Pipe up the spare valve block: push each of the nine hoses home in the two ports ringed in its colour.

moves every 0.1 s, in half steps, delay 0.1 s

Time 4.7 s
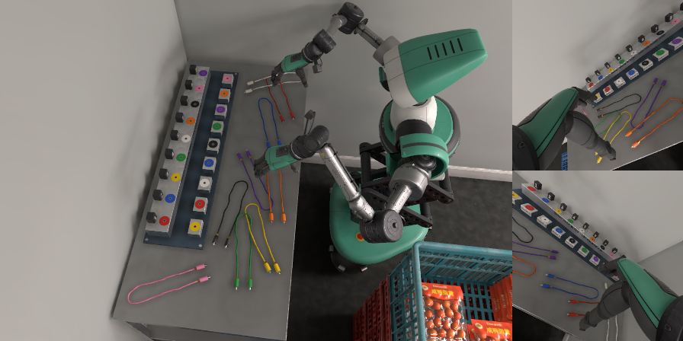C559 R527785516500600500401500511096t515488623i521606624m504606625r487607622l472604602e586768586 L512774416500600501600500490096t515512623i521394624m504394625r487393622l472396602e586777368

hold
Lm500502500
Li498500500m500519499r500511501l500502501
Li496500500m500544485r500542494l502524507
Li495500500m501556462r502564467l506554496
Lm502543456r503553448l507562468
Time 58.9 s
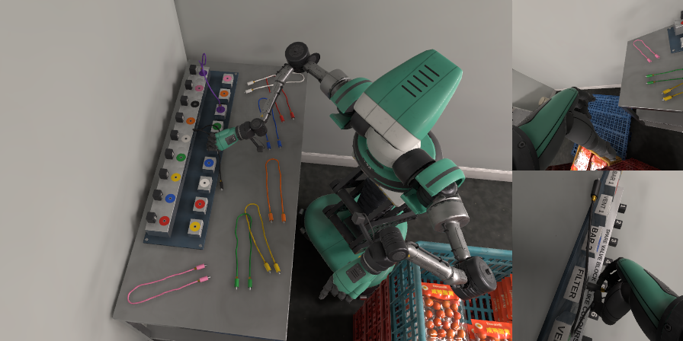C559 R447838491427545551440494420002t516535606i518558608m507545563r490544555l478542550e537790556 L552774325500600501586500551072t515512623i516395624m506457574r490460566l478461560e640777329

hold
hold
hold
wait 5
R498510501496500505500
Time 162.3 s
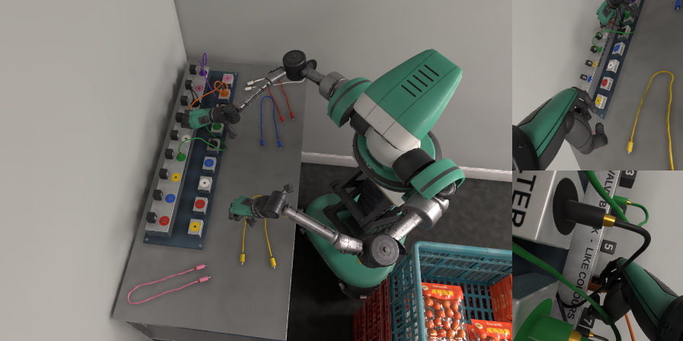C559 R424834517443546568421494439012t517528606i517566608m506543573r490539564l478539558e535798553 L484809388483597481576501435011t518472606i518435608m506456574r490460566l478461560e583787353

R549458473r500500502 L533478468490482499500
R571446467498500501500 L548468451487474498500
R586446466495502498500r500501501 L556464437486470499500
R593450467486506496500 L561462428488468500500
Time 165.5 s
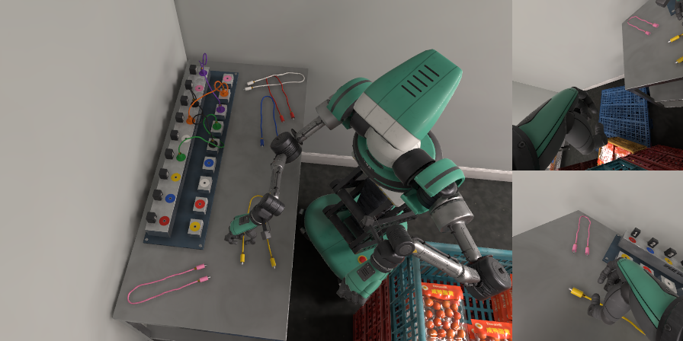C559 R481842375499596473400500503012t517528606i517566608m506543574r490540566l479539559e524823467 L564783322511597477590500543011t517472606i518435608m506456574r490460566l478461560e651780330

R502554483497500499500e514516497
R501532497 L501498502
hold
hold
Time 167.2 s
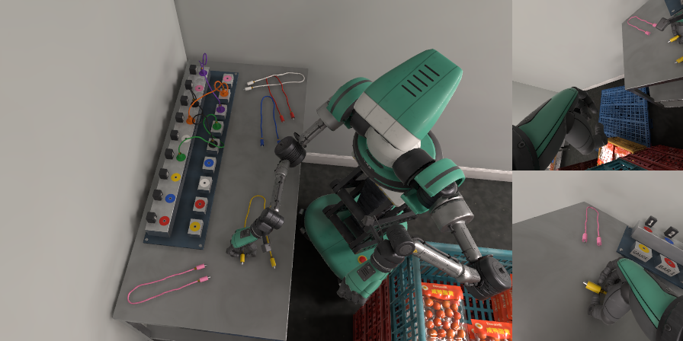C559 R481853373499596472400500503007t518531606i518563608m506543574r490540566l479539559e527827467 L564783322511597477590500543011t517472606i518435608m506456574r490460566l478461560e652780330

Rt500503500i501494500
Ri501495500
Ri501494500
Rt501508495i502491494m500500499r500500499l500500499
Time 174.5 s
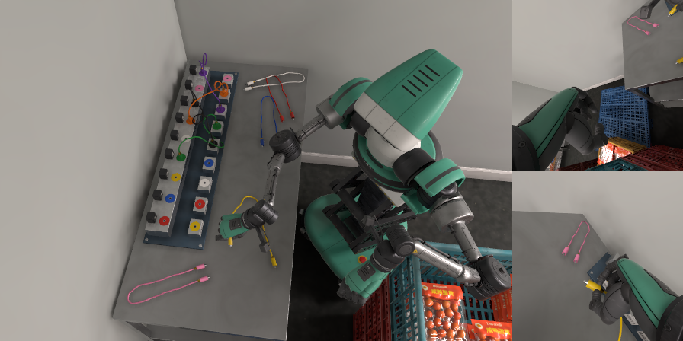C559 R468825383484596521403488478001t518535606i518558608m507545563r490543556l478541551e521803459 L564783322511597477590500543011t517472606i518435608m506456574r490460566l478461560e651780330

R456474524534484511500
R455476527534484511500
R455478527534486511500
R453480526535486513500
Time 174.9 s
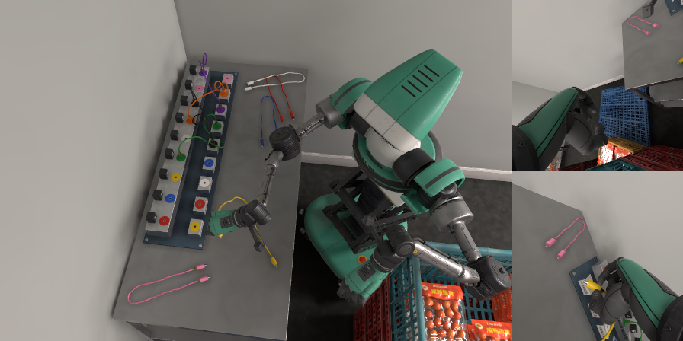C559 R459820388474588540407488465001t518535606i518558608m507545563r490543556l478541551e520797457 L564783322511597477590500543011t517472606i518435608m506456574r490460566l478461560e651780330

R452484524535484513500
R454488523534484511500
R455492522534486511500
R459496521534486511500
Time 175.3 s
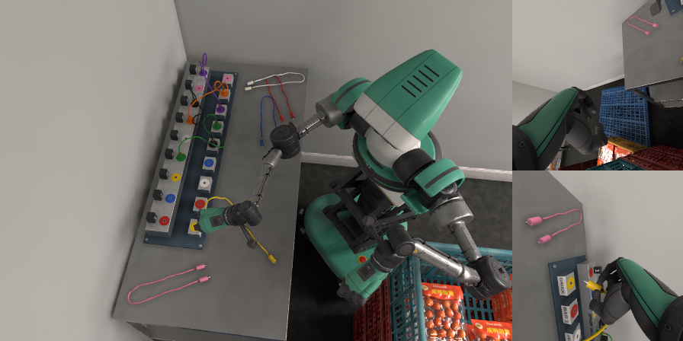C559 R449816394462573557412491453001t518535606i518558608m507545563r490543556l478541551e521794456 L564783322511597477590500543011t517472606i518435608m506456574r490460566l478461560e651780330

R460500518534484511500
R463504516534484511500
R468512516531486510500
R475520512523490508500
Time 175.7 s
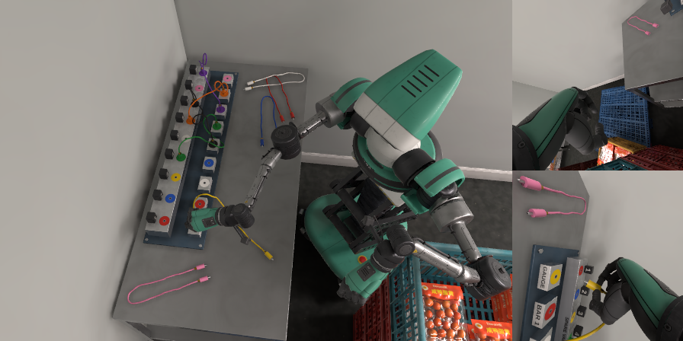C559 R440816398450553568418498442001t519535606i518558608m507545563r490543556l478541551e521794455 L564783322511597477590500543011t517472606i518435608m506456574r490460566l478461560e651780330

R481524511515494506500
R491516505508496502500
hold
R500500500
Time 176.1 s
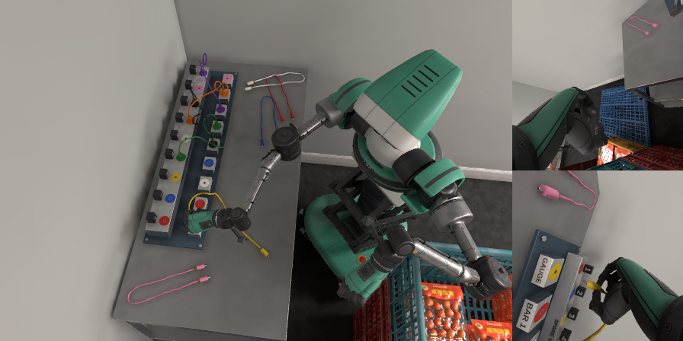C559 R436820400446545571421501439001t519535606i518558608m507545563r490543556l478541551e522796455 L564783322511597477590500543011t517472606i518435608m506456574r490460566l478461560e651780330

hold
hold
hold
hold
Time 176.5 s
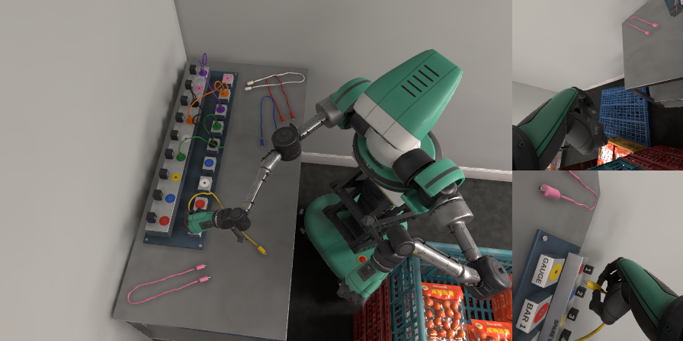C559 R436820400446545571421501439001t519535606i518558608m507545563r490543556l478541551e522796455 L564783322511597477590500543011t517472606i518435608m506456574r490460566l478461560e651780330

hold
hold
hold
hold
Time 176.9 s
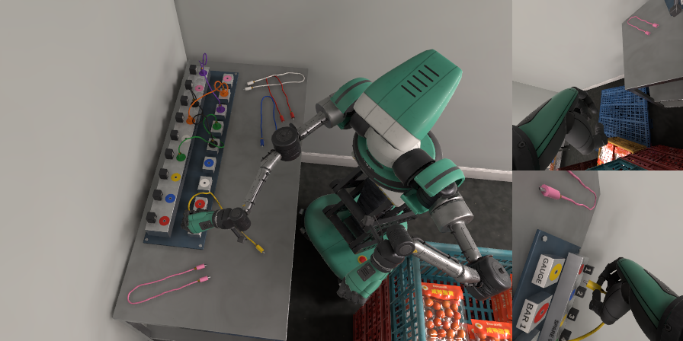C559 R436820400446545571421501439001t519535606i518558608m507545563r490543556l478541551e522796455 L564783322511597477590500543011t517472606i518435608m506456574r490460566l478461560e651780330

hold
hold
R499518503499496498500
R497536504501492497500
R496546505503490496500
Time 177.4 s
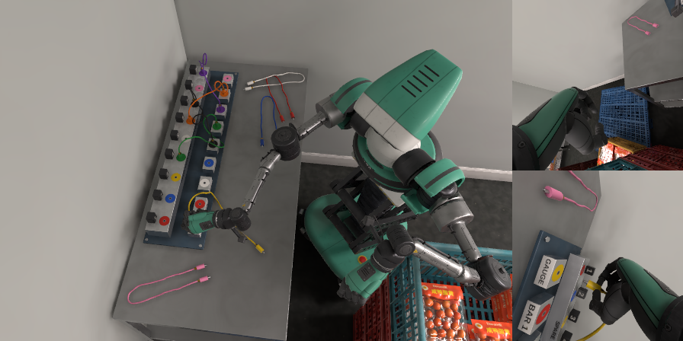C559 R436824400444545570423502437001t518535606i518558608m507545563r490543556l478541551e521798457 L564783322511597477590500543011t517472606i518435608m506456574r490460566l478461560e651780330

R497546504503490496500
R497544504503490496500
R497542504503492496500e494512515
R499528503t502525482i507473476e498506508
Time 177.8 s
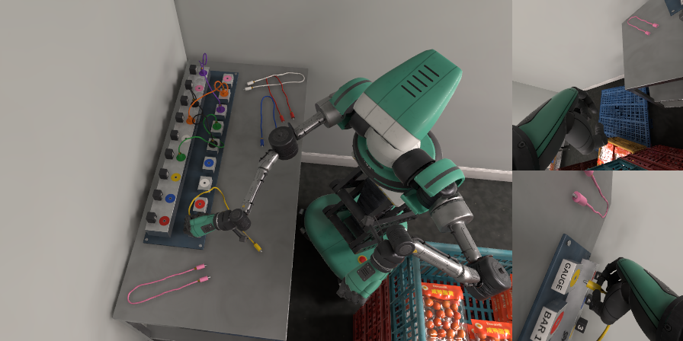C559 R435833401441545567427506432001t518535606i518558608m507545563r490543556l478541551e519802461 L564783322511597477590500543011t517472606i518435608m506456574r490460566l478461560e651780330

R498516501e503502501
R500510500e504504500
R502508499
R502508499500498500500
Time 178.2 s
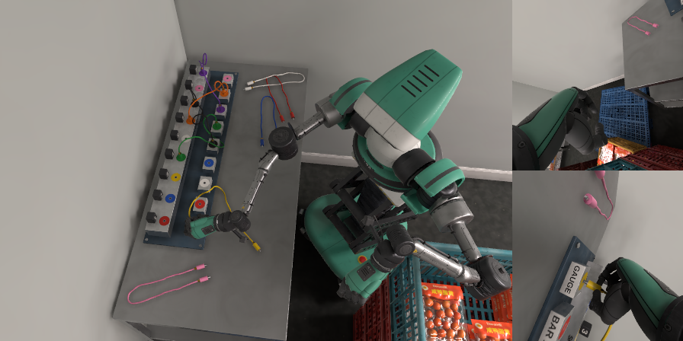C559 R435836401441546566428506431001t518535606i518558608m507545563r490543556l478541551e520803460 L564783322511597477590500543011t517472606i518435608m506456574r490460566l478461560e651780330

R502508499498498501500
R503510498
R507512496497500502500
R507514496497500504500
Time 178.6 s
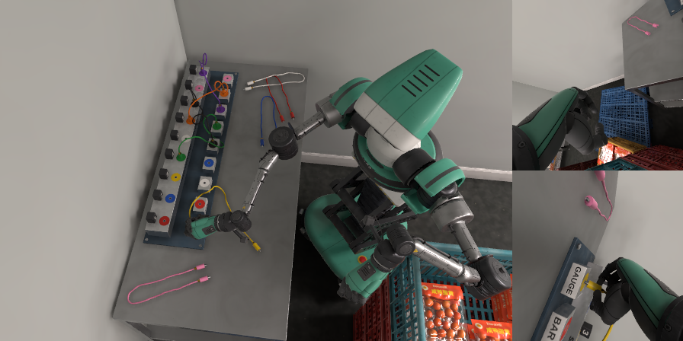C559 R436837400439546565428502431001t516536606i518558608m507545563r490543556l478541551e519804461 L564783322511597477590500543011t517472606i518435608m506456574r490460566l478461560e651780330

R507516496
R505516497500500500500
hold
hold
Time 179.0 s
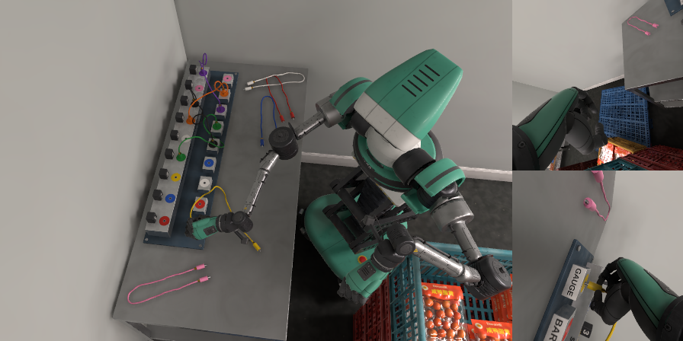C559 R436837400439545565428501431001t516536606i518558608m507545563r490543556l478541551e519804461 L564783322511597477590500543011t517472606i518435608m506456574r490460566l478461560e651780330

R505520497494500506500
R508526498486500512500
R509530500486500512500t507525481i507473478
R504530500491500509500
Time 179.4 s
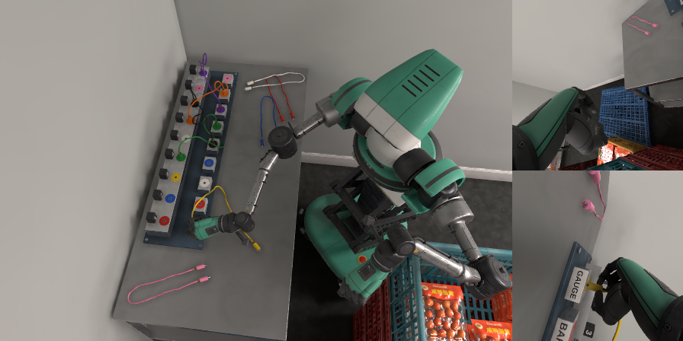C559 R436838400435545561428490431001t514536605i518559608m507545563r490543556l478541551e518806464 L565783322511597477590500543011t517472606i518435608m506456574r490460566l478461560e651780330

R503536501494500506500
R501534502494500506500
R499526503496500505500
R501520502497500502500
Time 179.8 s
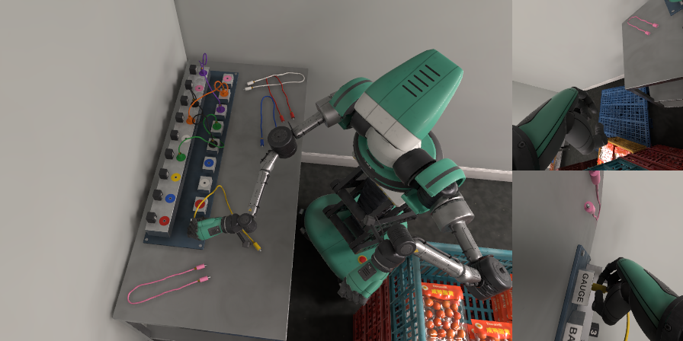C559 R437841400433545559429483432000t514536605i518559608m507545563r490543556l478541551e518809466 L565783322511597477590500543011t517472606i518435608m506456574r490460566l478461560e651780330

R501520502497500502500
R501518502
R500508500508500493500
R500498496516500484500
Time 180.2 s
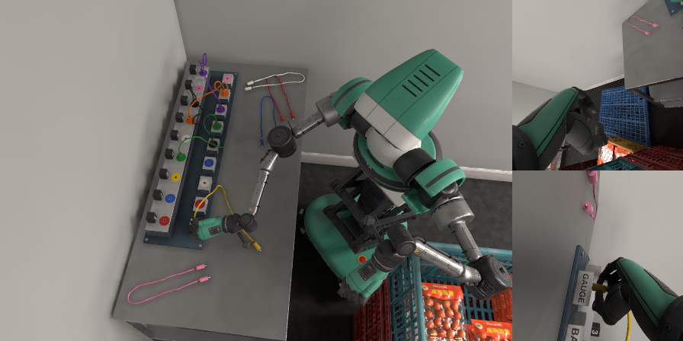C559 R437841400433545559429483432000t514537605i518559608m507545563r490543556l478541551e518809466 L565783322511597477590500543011t517472606i518435608m506456574r490460566l478461560e651780330

R500490496517500481500
R500484496515498485500
hold
R503486496502500499500
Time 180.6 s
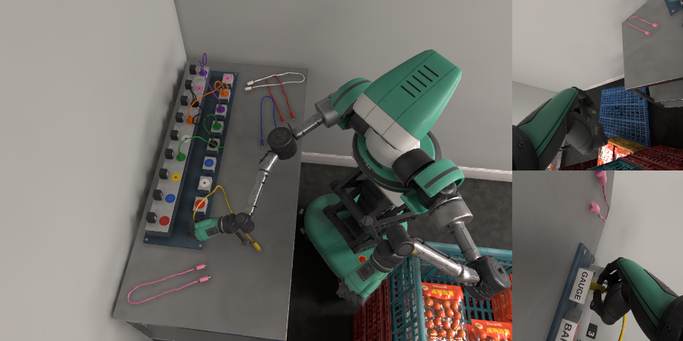C559 R436840400438546563428498431001t518536606i518559608m507545563r490543556l478541551e519806463 L564783322511597477590500543011t517472606i518435608m506456574r490460566l478461560e651780330

hold
hold
hold
R503496501500500500500
Rt503526480
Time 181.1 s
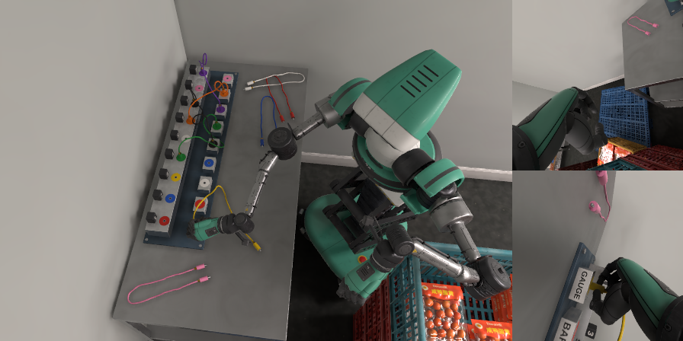C559 R436840400438546564428498431001t518536606i518559608m507545563r490543556l478541551e519806463 L564783322511597477590500543011t517472606i518435608m506456574r490460566l478461560e651780330

hold
hold
R501498502500500500500
hold
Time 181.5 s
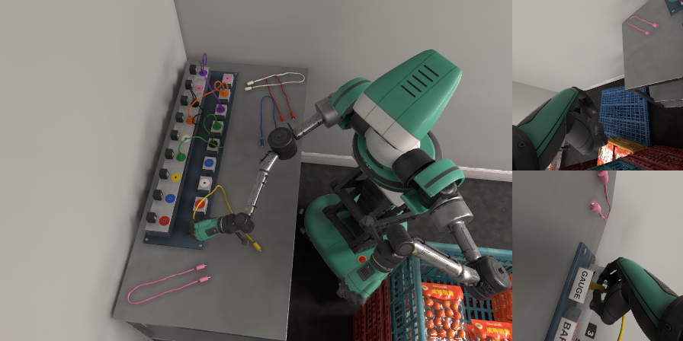C559 R436840400438546564428498431001t518536606i518559608m507545563r490543556l478541551e519806463 L564783322511597477590500543011t517472606i518435608m506456574r490460566l478461560e651780330

hold
Rt502525481
Rt502525482i506473479
R502494499t501513493i503485492
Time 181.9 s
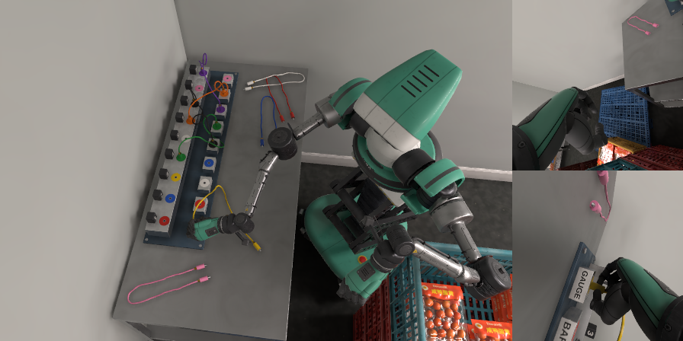C559 R436840400438545564428498431001t517536605i518559608m507545563r490543556l478541551e519806463 L564783321511597477590500543011t517472606i518435608m506456574r490460566l478461560e651780330

R504490495498500501500t501500500i500499500
R504490495t501499500i500501500
Rt500499499i499502499
Rt500499499i500502499
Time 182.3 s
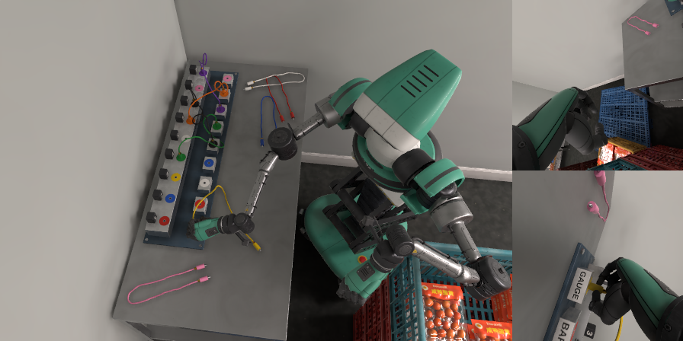C559 R437839400438545564428497431004t518534606i518560609m507545563r490543556l478541551e519806463 L564783322511597477590500543011t517472606i518435608m506456574r490460566l478461560e651780330

Rt500497500i500503500
R500500500t499493501i499506500m500499505r500499502l500499503
Rt499495500i499504499m500499506r500498506
Rt499497500m500500506r500499505l501497504
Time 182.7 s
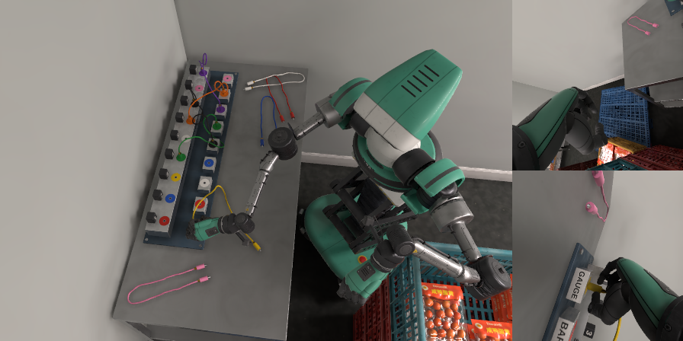C559 R437839399438546563428497431011t518528606i517566608m507543566r490542558l478541553e519806462 L564783322511597477590500543011t517472606i518435608m506456574r490460566l478461560e651780330

Rm500500506r500499503l501499505
Rm500500506r500498504l500500503
Rl500500503
R511490491497500499500r500499503
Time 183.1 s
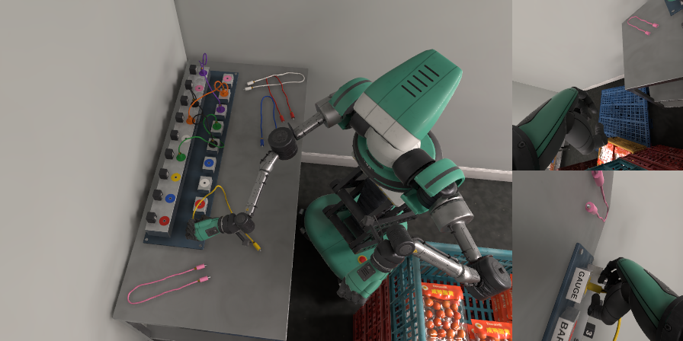C559 R437839399438546563428497431012t517528606i517566608m507543573r490539563l478539558e519806462 L564783322511597477590500543011t517472606i518435608m506456574r490460566l478461560e651780330

R529472477495500496500r500500502
R539462471488498491500l500500501
R543464474480496484500r500501501
R540472482473498481500r500501501
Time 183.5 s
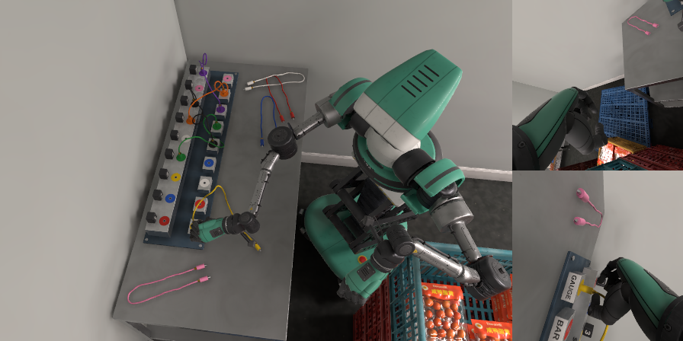C559 R444833394440555558429496430012t517528606i517566608m507543574r490540565l478539559e518804464 L564783321511597478590500543011t517472606i518435608m506456574r490460566l478461560e651780330

R537478484471498477500
R540484485471498477500
R541488484471500477500
R546492484471500477500
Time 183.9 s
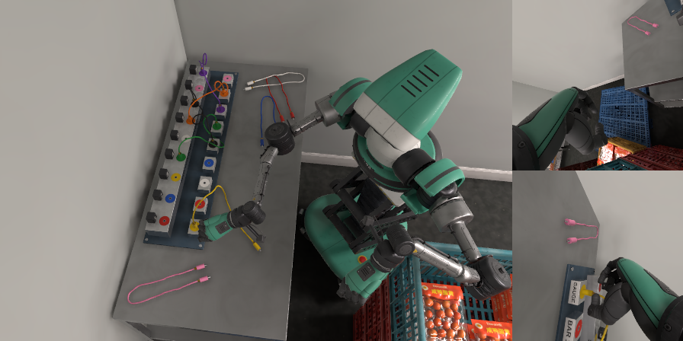C559 R453830390450575543429493430012t517528606i517566608m507543574r490540566l478539559e516805468 L564783322511597477590500543011t517472606i518435608m506456574r490460566l478461560e651780330

R550494486471500477500e495508519
R551498488472500474500e496512521
R553500489472502474500e498518517
R556506490474502473500
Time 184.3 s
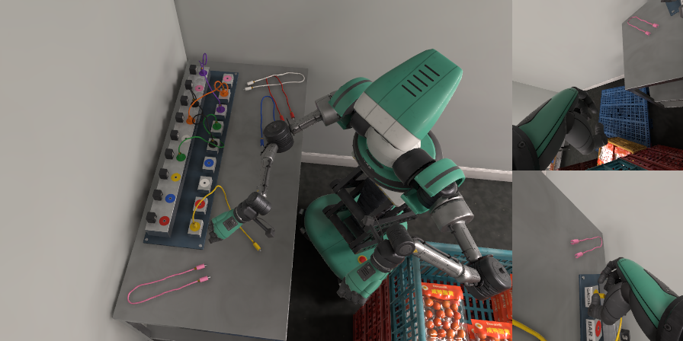C559 R466830386467592523427491433012t517528606i517566608m507543574r490540566l478539559e516808472 L564783322511597477590500543011t517472606i518435608m506456574r490460566l478461560e651780330

R559504490473502476500
R559508495475502475500
R558510498474502473500
R554514498474502473500
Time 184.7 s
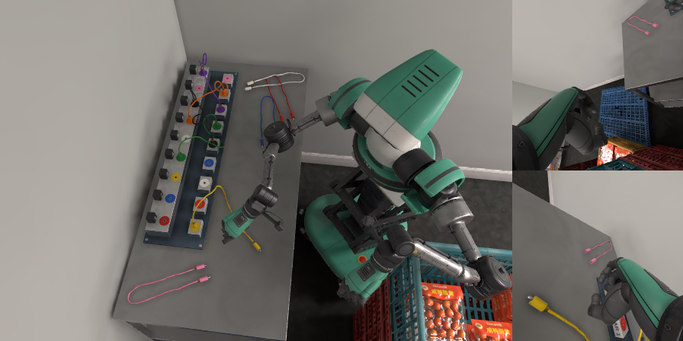C559 R478832384483598507425491435012t517528606i517566608m507543574r490540566l478539559e516815477 L564783322511597477590500543011t517472606i518435608m506456574r490460566l478461560e651780330

R550520500476502472500
R545526503477502471500
R539532504477502471500
R531540503478502473500
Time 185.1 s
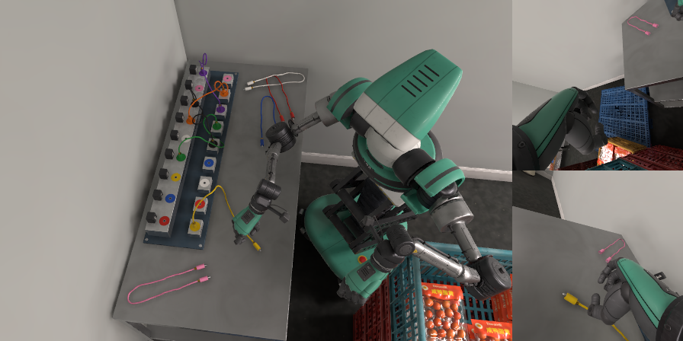C559 R488837384503599489422495437012t517528606i517566608m507543574r490540566l478539559e519824483 L564783322511597478590500543011t517472606i518435608m506456574r490460566l478461560e651780330

R524550503479500475500
R516550500485500481500e516532528
R507546501491500489500e511520519
R503530501
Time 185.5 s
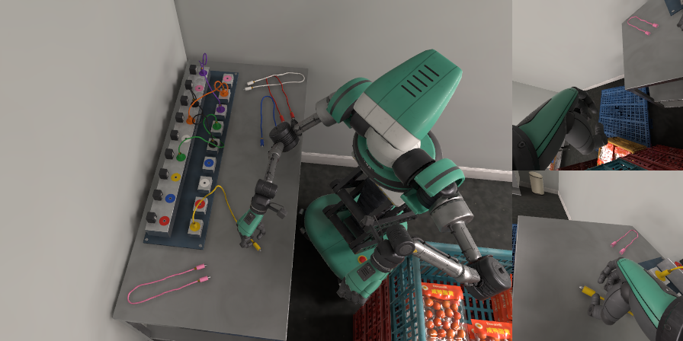C559 R493849383517596478422499438012t517528606i517566608m507543574r490540566l478539559e523831488 L564783322511597477590500543011t517472606i518435608m506456574r490460566l478461560e651780330

hold
hold
hold
R500502500500504500500
R500506500
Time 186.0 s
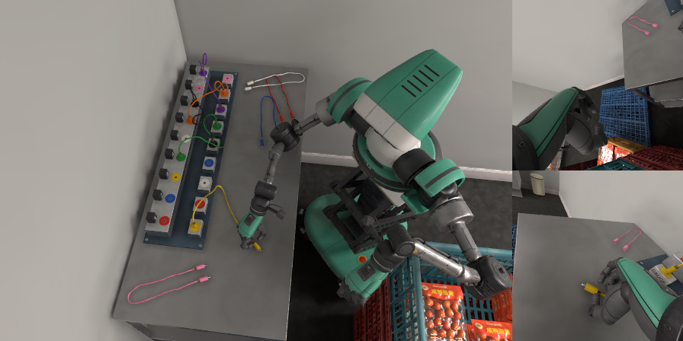C559 R493849383517596477422499438012t517528606i517566608m507543574r490540566l478539559e523831488 L564783322511597477590500543011t517472606i518435608m506456574r490460566l478461560e651780330

R500512500501502502500
R500514500
R500516500
R500514500
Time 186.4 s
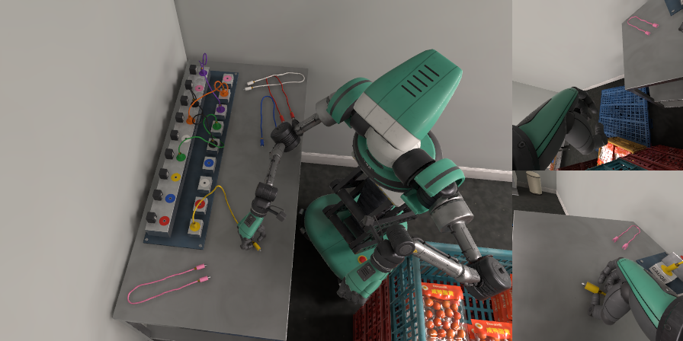C559 R493852383516596478421499439012t517528606i517566608m507543574r490540566l478539559e524832489 L564783322511597477590500543011t517472606i518435608m506456574r490460566l478461560e651780330

R500508500
hold
hold
Rt500505500i500495500
hold
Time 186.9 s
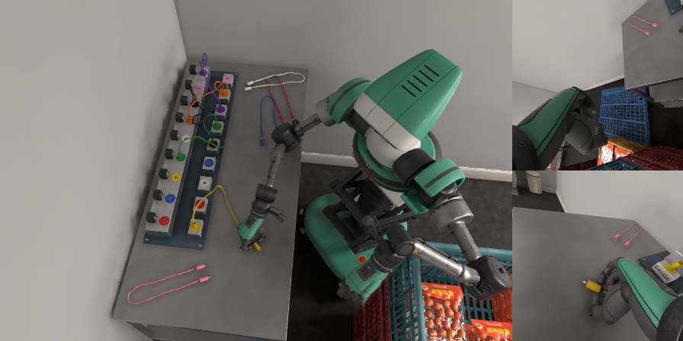C559 R492853383516596478421499439011t517529606i517565608m507543574r490540566l478539559e524833489 L564783322511597477590500543011t517472606i518435608m506456574r490460566l478461560e651780330

hold
Ri500495500
Rt500501500i500495500
Rt500502500
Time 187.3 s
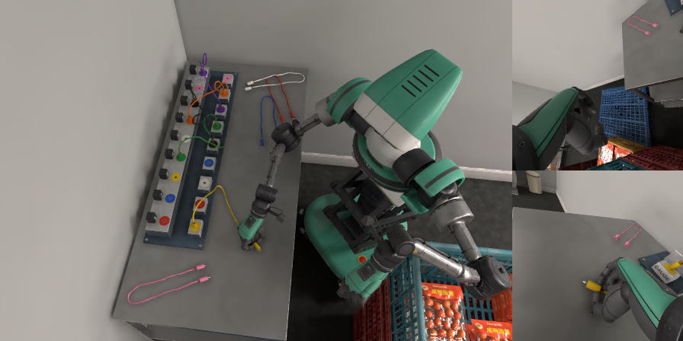C559 R492853383516596478421499439004t517533606i518560608m507543574r490540566l478539559e524833489 L564783322511597477590500543011t517472606i518435608m506456574r490460566l478461560e651780330

Rt501503498i501496497
Rt502515491i503486490m500500497r500500497l501500498
Rt504524484i506478483
Rt504526483i506477482m500500497l501501497
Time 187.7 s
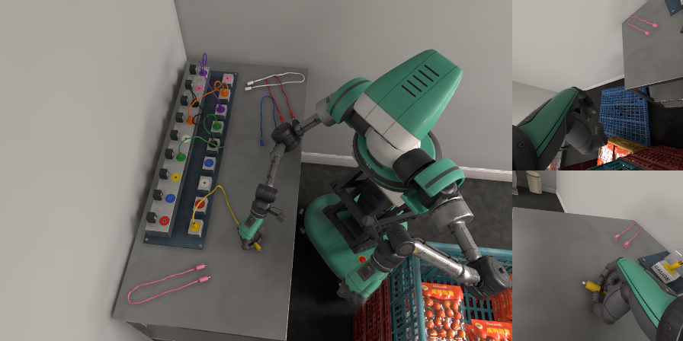C559 R492853383516596478421499439001t518534605i519558607m507544572r490540564l479539558e524833489 L564783322511597477590500543011t517472606i518435608m506456574r490460566l478461560e651780330

R500496500t503527482i505475481m500500497r500500497
R500490500m500500497l501500498
R500478500t503526482m500500497r500500497l500500498
R501464502i506474480m500500497r500500497l500500498
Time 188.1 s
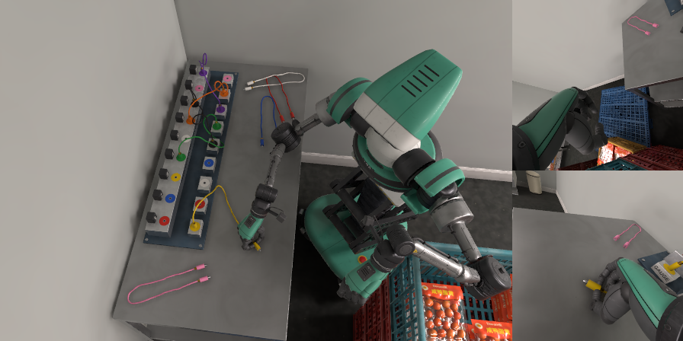C559 R492852383516596478421499439000t518536605i518558608m507544569r490540561l479540556e524832489 L564783322511597477590500543011t517472606i518435608m506456574r490460566l478461560e651780330

R501466502
R500482500i506474479m500500497r500501497l500501498
hold
Rm500500497l500501498
